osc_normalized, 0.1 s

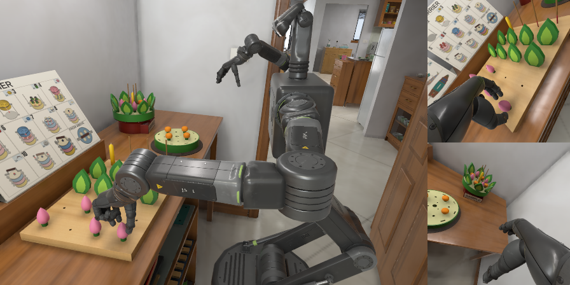R 282 -412 274, 1 0 -100, 93 -37 1, 96, tips 15 -12 123, 21 106 124, 4 106 125, -13 107 122, -28 104 102. L 457 463 75, 0 0 -100, -87 49 1, 36, tips 15 -21 125, 24 -72 125, 6 -73 126, -10 -40 66, -22 -40 59. Base. Camera 186 954 536, 10 -91 -40, -99 -13 5

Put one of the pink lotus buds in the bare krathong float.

[0.000, 0.000, 0.000, 0.000, 0.000, 0.000, -1.00, 0.000, 0.000, 0.000, 0.000, 0.000, 0.000, 0.000, 0.000, 0.000, 0.000, 0.000, 0.000, 0.000, 0.000, 0.000, 0.002, 0.001, -0.030, -0.001, -0.007, -0.007, 0.39, 0.000, -0.019, 0.000, 0.000, 0.016, 0.000, 0.000, 0.019, -0.003, 0.000, 0.000, 0.000, 0.000, 0.000, 0.000, 0.000, 0.000, 0.000]
